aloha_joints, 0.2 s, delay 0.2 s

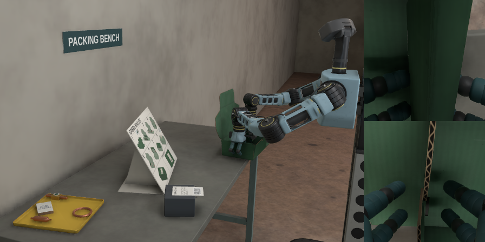R joints 53 37 -63 95 61 -95 -38, 482 -162 819, 0 0 -100, 2 100 0, 40, tips 19 -28 131, 19 28 131, -19 28 131, -19 -28 131. L joints 54 21 -69 84 56 -93 -39, 488 77 792, 0 1 -100, 8 100 1, 19, tips 19 16 107, 19 -19 106, -19 -20 106, -19 15 106. Torso joints 675. Base. Camera 64 2002 1493, 34 -90 -26, -93 -36 2
[0.951, 0.372, -1.196, 1.459, 0.976, -1.617, -0.684, 0.17, 0.019, 0.016, 0.107, 0.019, -0.019, 0.106, -0.019, -0.020, 0.106, -0.019, 0.015, 0.106, 0.920, 0.638, -1.104, 1.659, 1.061, -1.649, -0.670, 0.36, 0.019, -0.028, 0.131, 0.019, 0.028, 0.131, -0.019, 0.028, 0.131, -0.019, -0.028, 0.131, 0.675, 0.000, 0.000, 0.000]

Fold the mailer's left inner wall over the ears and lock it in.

[0.988, 0.312, -1.254, 1.415, 0.921, -1.690, -0.646, 0.16, 0.019, 0.015, 0.107, 0.019, -0.017, 0.105, -0.019, -0.019, 0.106, -0.019, 0.014, 0.105, 0.920, 0.638, -1.104, 1.658, 1.060, -1.649, -0.670, 0.36, 0.019, -0.028, 0.131, 0.019, 0.028, 0.131, -0.019, 0.028, 0.131, -0.019, -0.028, 0.131, 0.675, 0.000, 0.000, 0.000]
